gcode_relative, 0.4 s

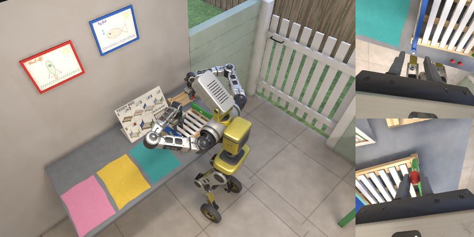R 455 -218 198, 0 0 -100, -15 -99 0, 23. L 301 133 272, 0 0 -100, -12 -99 0, 45. Base. Camera -465 923 1606, 46 -48 -75, -77 -63 -7

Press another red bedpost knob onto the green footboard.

T1 G91 G1 X-0.1 Y0.2 Z-17.6 A0.0 B0.0 C0.0 S0.0
